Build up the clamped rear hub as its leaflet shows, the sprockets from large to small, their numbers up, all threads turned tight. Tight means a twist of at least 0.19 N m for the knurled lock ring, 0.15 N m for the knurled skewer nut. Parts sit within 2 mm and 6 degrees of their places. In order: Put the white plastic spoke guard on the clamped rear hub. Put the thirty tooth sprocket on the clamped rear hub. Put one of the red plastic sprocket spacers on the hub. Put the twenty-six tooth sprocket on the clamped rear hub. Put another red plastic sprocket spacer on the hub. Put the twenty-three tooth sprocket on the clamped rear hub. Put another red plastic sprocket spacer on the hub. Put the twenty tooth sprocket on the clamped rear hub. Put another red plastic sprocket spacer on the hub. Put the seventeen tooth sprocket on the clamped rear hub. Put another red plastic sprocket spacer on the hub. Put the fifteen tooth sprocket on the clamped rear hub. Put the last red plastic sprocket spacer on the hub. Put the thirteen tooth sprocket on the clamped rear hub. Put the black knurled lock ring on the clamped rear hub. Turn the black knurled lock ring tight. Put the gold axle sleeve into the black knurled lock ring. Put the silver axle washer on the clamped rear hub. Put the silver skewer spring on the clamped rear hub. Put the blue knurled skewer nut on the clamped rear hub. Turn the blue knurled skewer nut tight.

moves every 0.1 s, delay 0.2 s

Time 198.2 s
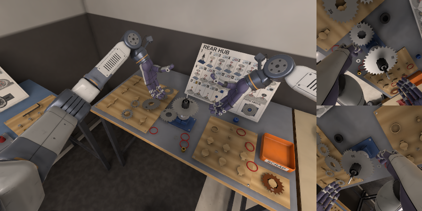C545 R549593360405521524522598500096t516467610i520627611m504618612r487625607l469623585e622559272 L512593376584522451516403484096t515537607i521371607m504370608r487370605l469375583e431581329 E513545

Rt499510504i499493503r502473460l505455459
Rm501496491r501494481l502487470
Rm500499498l501499491
Rr501500498l500501496
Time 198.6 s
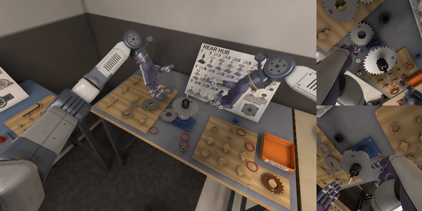C545 R549593360405521524522598500074t516486623i516606623m506544576r489541571l478540573e622559272 L512593376584522451516403484096t515537607i521371607m504370608r487370605l469375583e431581329 E513545

Rl500501497
Rr500500499
Rl501500498
hold
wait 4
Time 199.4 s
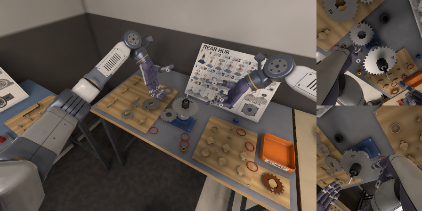C545 R549593360405521524522598500072t515488623i515606624m506543575r490540566l479539560e622559272 L512593376584522451516403484096t515537607i521371607m504370608r487370605l469375583e431581329 E513545

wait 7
R492499489507490495500t500510502i500490502 L495498503509510500500
R484499478515480490500t500516500i499483500 L490495505518520499500
R479498471519475488500t500515498i500484497 L486493506523526498500
R479498471519475488500t500511493i500488490 L486494504523526498500
R478498471519475487500t501511486i501488484e502492498 L487494505523526499500
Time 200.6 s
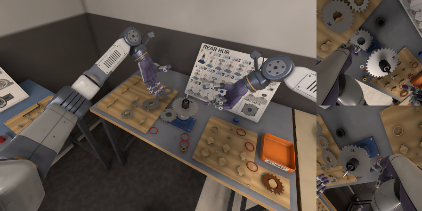C545 R546593355404526513527595512058t515497624i515596625m506543575r490540566l479539560e623558271 L510592377577528443513405471096t516537607i521371607m504370608r487370605l469375583e431579329 E513545

R479500472519475487500t501510486i501491487e501491499 L488494505523526499500
R480504474519475488500t500505491i500497492e500494500 L487494504524527499500
R483508478519475488500t500503497i499500500 L487494503523526499500
R485513482519475488500t500510497i501492498m500500497r500500498l500500498 L487494503523526498500
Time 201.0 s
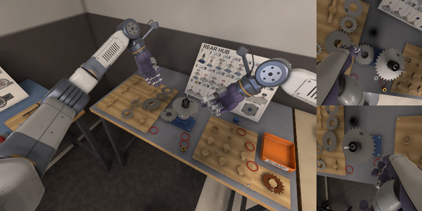C545 R537593342412545487533579551031t516514610i516577608m506543575r490540566l479539560e624555270 L503590378552549430491422438096t516537607i521371607m504370608r487370605l469375583e432574331 E513545

R488517486519475488500t500503500i501496499m500500499r500500499l500500499 L488493503523526498500
R491522491518476488500t500508498i501492497m500500498r500500498l500500498 L487494502523526498500
R493526494519476488500t500496500i499504501m500500502r500500501l500500501 L487494502523526499500
R495530496519476488500 L486495501523526499500e483497496
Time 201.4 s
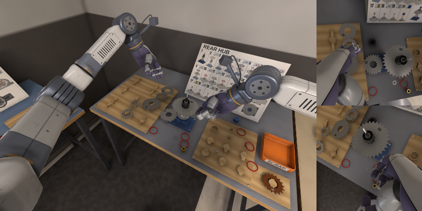C545 R532599334428564473521557579023t516520607i517573607m506543573r490540565l479539559e623556271 L497588380528571435463445425096t516537607i521371607m504370608r487370605l469375583e428571331 E513545

R496534498519475487500t500495500r500500502 L486494501523526498500
R497535499519475487500 L486494500523526498500
R496536499519475488500e495509505 L486495500523526498500
R497536499519476488500 L486495501523526499500
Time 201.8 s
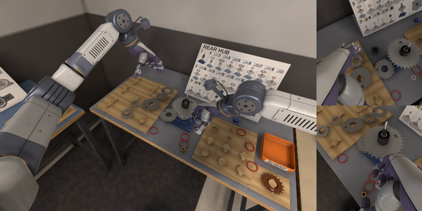C545 R531611333448580471502535594027t516517607i516576608m506543574r490540566l478539560e622559273 L491587381511587451438468428096t516537607i521371607m504370608r487370605l469375583e422570330 E513545

R498537498519476488500 L485495500523526499500
R498537497519475487500 L485496500523526498500
R498535498518477488500 L485496500522525498500
R498522499512485493500 L490498500514516499500
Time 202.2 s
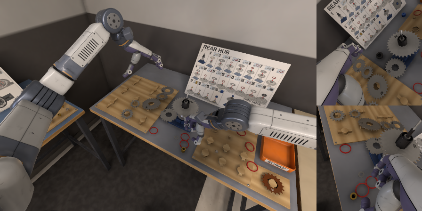C545 R530626333472594480473512595028t516517607i516576608m506543575r490540566l478539560e620564275 L485585382501598479415490448096t516537607i521371607m504370608r487370605l469375583e415572327 E513545

L496499500
hold
R501500500
hold
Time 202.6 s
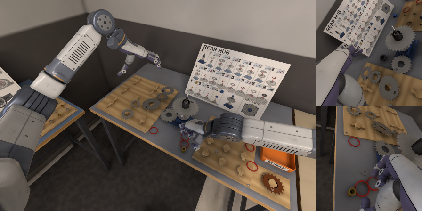C545 R530636333486599492452500588028t516517607i516576608m506543575r490540566l478539560e619568275 L481584383500600500405500469096t516537607i521371607m504370608r487370605l469375583e410574324 E513545

hold
R498515505
R496529509501501499500e490513508
R496533509e489515508
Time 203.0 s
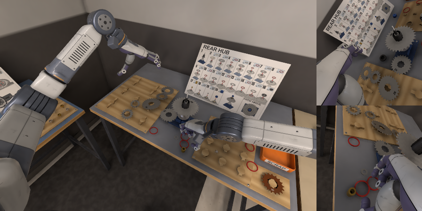C545 R530636333486599492453500588028t516517607i516576608m506543575r490540566l478539560e619568275 L481584383500600500405500469096t516537607i521371607m504370608r487370605l469375583e410574324 E513545

R497524507e492514504
R499518504e495512501
R500513502
R500509501
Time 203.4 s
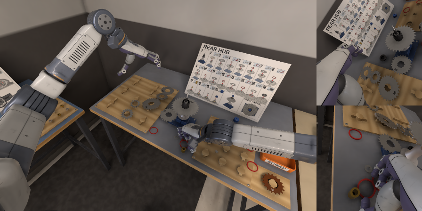C545 R529647336487599493453500588028t516517607i516576608m506543575r490540566l478539560e615573277 L481584383500600500405500469096t516537607i521371607m504370608r487370605l469375583e410573324 E513545

R500506501
hold
hold
hold
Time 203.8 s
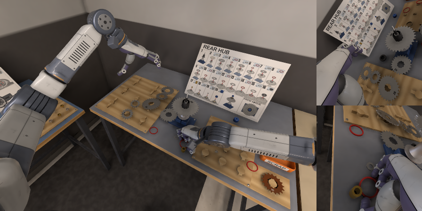C545 R529651337487599493453500588028t516517607i516576608m506543575r490540566l478539560e614576278 L481584383500600500405500469096t516537607i521371607m504370608r487370605l469375583e410573324 E513545

Rt501506500i501495500
hold
Ri501495500
Rt500498499i500499499
Rt500501499i500497499m500500499r500500499l501500499
Rt500504499i501495498m500500497r500500497l501500497
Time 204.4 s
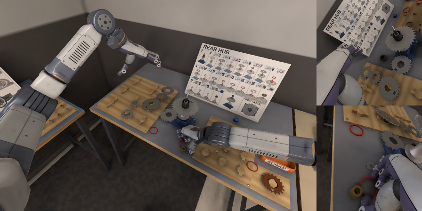C545 R529651337487599493453500588022t517521607i517573608m506543575r490540566l478539560e614576278 L481584383500600500405500469096t516537607i521371607m504370608r487370605l469375583e410573324 E513545

Rt500505499
Rt500507498i501493498m500500497r500500497
Rt501508498i501493498m501500497r500500497l500500498
Rm501500497l501500498
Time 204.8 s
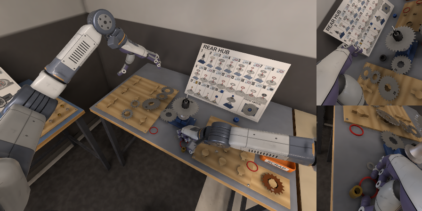C545 R529651337487599493453500588022t517520607i517571607m506544572r490540564l479539557e614576278 L481584383500600500405500469096t516537607i521371607m504370608r487370605l469375583e410573325 E513545

Rm500500497r500500497l501501498
Rt500508498m500500497r500500497l500501498
R500501500m500500497l500500498
Rm500500497r500501497l500500498
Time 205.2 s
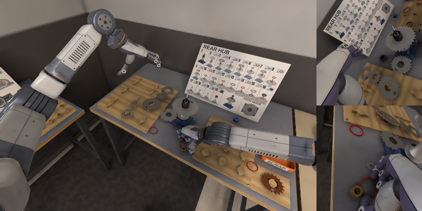C545 R529651337487599493453500588022t517521607i517571607m507544569r490540561l479540555e614576278 L481584383500600500405500469096t516537607i521371607m504370608r487370605l469375583e410573325 E513545

hold
Rm500501498l500501498
R500498500
R500494500m500501498r499501499l500501499
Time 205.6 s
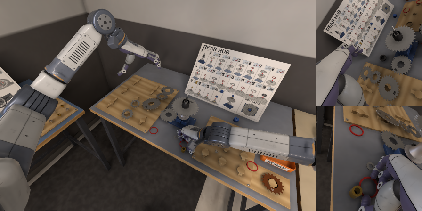C545 R529651337487599493453500588022t517521607i517571607m506544565r490541557l479540552e614576278 L481584383500600500405500469096t516537607i521371607m504370608r487370605l469375583e410573325 E513545

R500484500
R500475497
R499466489499500500500r500502499
R499460481e511479494
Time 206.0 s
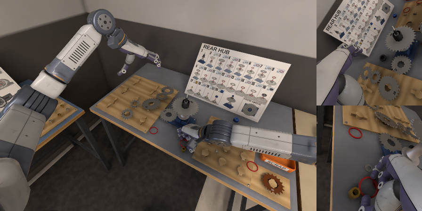C545 R529647336487599493453500588022t516521607i517571607m506545563r490541556l478541551e615575277 L481584383500600500405500469096t516537607i521371607m504370608r487370605l469375583e410573324 E513545

R499452482499501500500e512473494
R499447487499502501500e509470496
R499444494498501501500
R500444498498501501500
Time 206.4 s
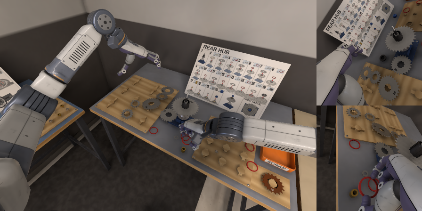C545 R528630330487599492454501589022t516521607i517571607m506545563r490543556l478541551e619567275 L481584383500600500405500469096t516537607i521371607m504370608r487370605l469375583e410574325 E513545

R500443502498501500500
R500445507498501500500
R500453520498501500500e494473507
R501463535498501501500e489480512
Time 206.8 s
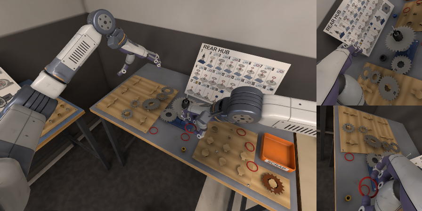C545 R528607330486599491456502590022t516521607i517571607m506545563r490543556l478541551e621554274 L481584383500600500405500469096t516537607i521371607m504370608r487370605l469375583e410573324 E513545

R503481548498501501500e483490518
R503495555
R504504558499501500500
R503506557499502500500
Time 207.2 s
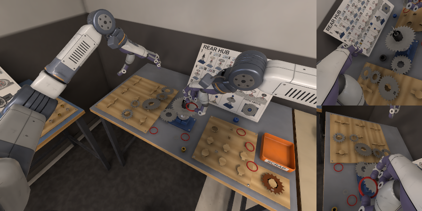C545 R529594342485598488457504590022t516521607i517571607m506545563r490543556l478541551e617546279 L481584383500600500405500469096t516537607i521371607m504370608r487370605l469375583e410573325 E513545

R503510549
R502516540500501501500
R502523524e488512510
R502529510e495510504
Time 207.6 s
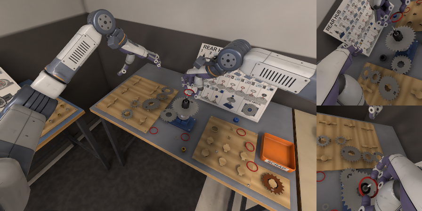C545 R531597365484598486458506591022t516521607i517571607m506545563r490543556l478541551e607549289 L481584383500600500405500469096t516537607i521371607m504370608r487370605l469375583e410573324 E513545

R501531501e499512500 Le500501500
R500530499
R500519499t501508497i500493499
hold
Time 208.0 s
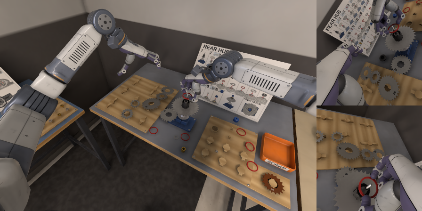C545 R531608370483598487459505591022t516521607i517571607m506545563r490543556l478541551e603554291 L481584383500600500405500469096t516537607i521371607m504370608r487370605l469375583e410574325 E513545

R500500500
hold
hold
R500502500504500501500
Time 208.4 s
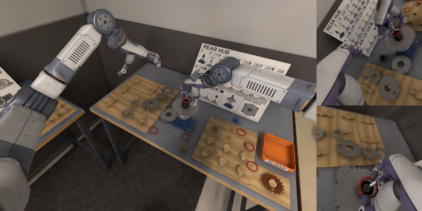C545 R531612370483598487459505591022t517521607i517571608m506545563r490543556l478541551e603557291 L481584383500600500405500469096t516537607i521371607m504370608r487370605l469375583e410573324 E513545

R500504499508500502500
R501506498510501503500 L500500500
R501506498510500503500
R500506498507500502500
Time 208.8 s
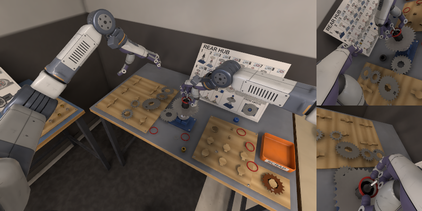C545 R531613370482598494459498591022t517521607i517571608m506545563r490543556l478541551e605558290 L481584383500600500405500469096t516537607i521371607m504370608r487370605l469375583e410573324 E513545

R500505500
R499503501
R499502502
R499501502498500500500
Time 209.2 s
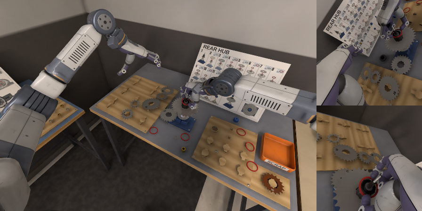C545 R531615370480598502459490591022t517521607i517571608m506545563r490543556l478541551e608560287 L481584383500600500405500469096t516537607i521371607m504370608r487370605l469375583e410573325 E513545

R499500502496500499500
R499500502495500498500
R499501502494500497500
R499501501494500497500
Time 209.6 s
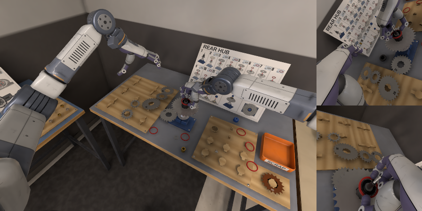C545 R531615370480598498459494591022t517521607i517571608m506545563r490543556l478541551e607560288 L481584383500600500405500469096t516537607i521371607m504370608r487370605l469375583e410573325 E513545

R499501501494500497500
R499502501495500497500
R499502501496500498500
R500502500
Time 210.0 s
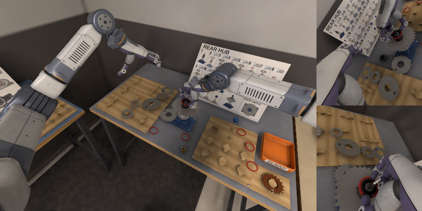C545 R531616370484598490459503591022t517521607i517571608m506545563r490543556l478541551e604559291 L481584383500600500405500469096t516537607i521371607m504370608r487370605l469375583e410573325 E513545

R500503499
R500505499
R500505499
hold
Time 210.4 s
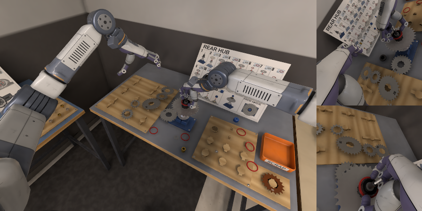C545 R531617370485598488459505591022t517521607i517571608m506545563r490543556l478541551e603559292 L481584383500600500405500469096t516537607i521371607m504370608r487370605l469375583e410573324 E513545

hold
hold
Rt500504499i500496499
R500500500t501500500i500499500
R500499500t500498500i500502500
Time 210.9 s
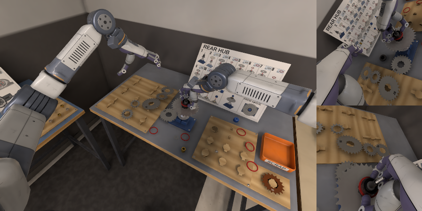C545 R531617370485598488459505591022t517521607i517571608m506545563r490543556l478541551e603560292 L481584383500600500405500469096t516537607i521371607m504370608r487370605l469375583e410573324 E513545

Rt499495500i499504500
Rt499494501i499507499m500499503r500499502l500499502
R500500500t499496500m500499507r500497503l501497503
Ri500503499m500498507r500498506l501498505
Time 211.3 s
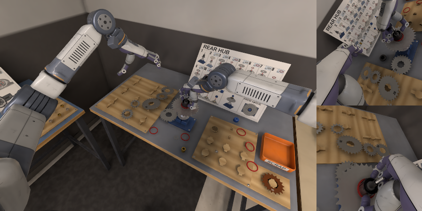C545 R531617370485598488459505591025t516519607i516573609m506545563r490543556l478541551e603560292 L481584383500600500405500469096t516537607i521371607m504370608r487370605l469375583e410573324 E513545

Rm500500506r500499504l500499503
Rm500500505l500500502
R501500500r500500502l500500502
Rl501499502
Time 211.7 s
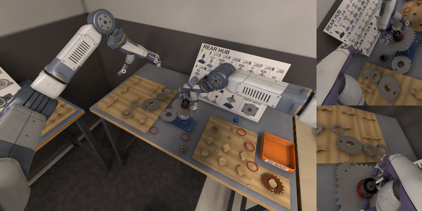C545 R531617370485598488459505591030t516515607i516579608m506543570r490540561l479539556e603560292 L481584383500600500405500469096t516537607i521371607m504370608r487370605l469375583e410573324 E513545

Rm500500501r500500502l501500502
Rr500500502l501500502
Rr500500502
Rr500500502
Lt500499500i500501501m500501501
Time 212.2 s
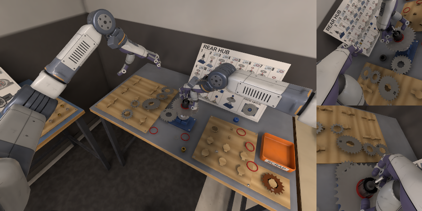C545 R531617370485598488459505591031t516515607i516579608m506543574r490540564l479539559e603560291 L481584383500600500405500469096t516537607i521371607m504370608r487370605l469375583e410573324 E513545

Rr500500501 Lt500495505i498506506m500515506r500509504l500501502
Lt500487511i496514512m500558501r499544510l502521517
Lt500481514i495520514m501578478r501580488l505558519
Lt500481511i496518510m502564462r502575465l509580490
Lm502529468r503543457l507561460
